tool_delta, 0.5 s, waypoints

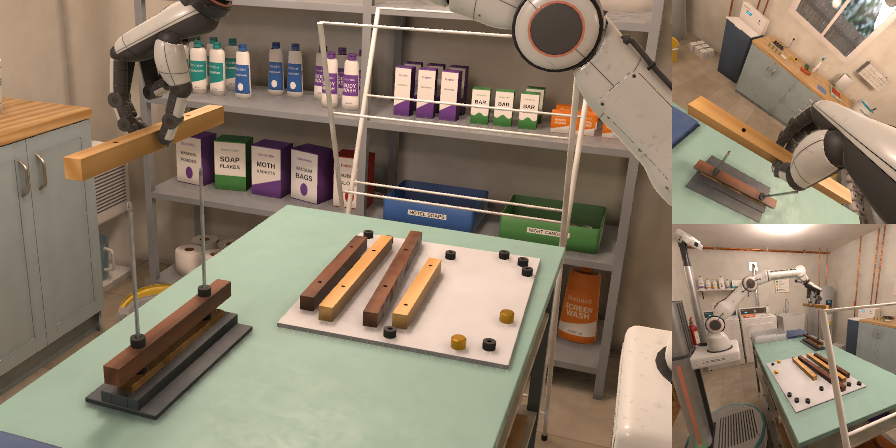R -254 287 1150, -1 100 0, -93 -1 37, 20, tips 21 47 176, 33 88 178, 8 89 177, -14 61 80, -31 59 72. Base. Camera 664, 1 34 94, 100 -2 0

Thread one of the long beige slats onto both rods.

R499481558490499502485t503530489i497482494m499487495r500500500l501500500 B500500500
